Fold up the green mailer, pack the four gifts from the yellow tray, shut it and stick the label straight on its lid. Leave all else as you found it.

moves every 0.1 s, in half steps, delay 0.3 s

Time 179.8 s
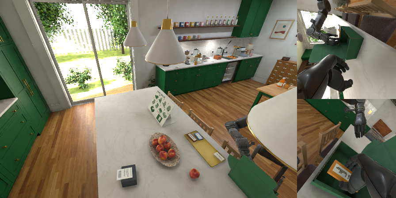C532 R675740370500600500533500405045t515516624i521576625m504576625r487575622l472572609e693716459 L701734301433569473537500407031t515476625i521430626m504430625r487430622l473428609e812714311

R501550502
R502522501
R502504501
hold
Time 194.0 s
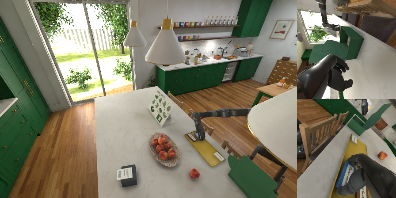C532 R630760475500600500528500404085t515499625i521598625m504599625r487599621l472594607e696706502 L700733302433569473537500407031t515476625i521430626m504430625r487430622l473428609e811714311

R504474499
R502444499m501494501r501498500e498476514
R506410493500504500500
R511392484500508500500
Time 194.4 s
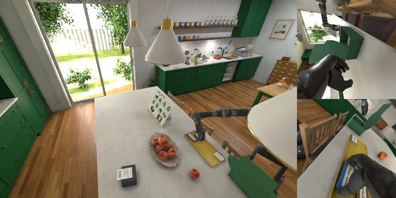C532 R630760475500600500528500404085t515498624i521598625m504598625r487598622l472594607e696707502 L700733302433569473537500407031t515476625i521430626m504430625r487430622l473428609e811714311

R520404464500520500500
R529432442500532500500
R537464425500540500500
R541482420498542499500
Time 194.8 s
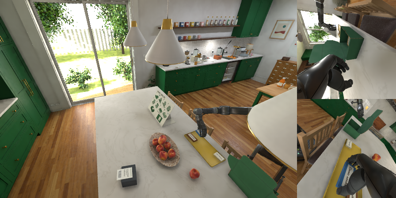C532 R631743473500600500525500403085t515498624i521598625m504599625r488599622l472594607e696702507 L700733302433569473537500407031t515476625i521430626m504430625r487430622l473428609e811714311

R542492418498544499500
R540494418498544499500
R540496418498544499500e514486523
R540496418498544501500
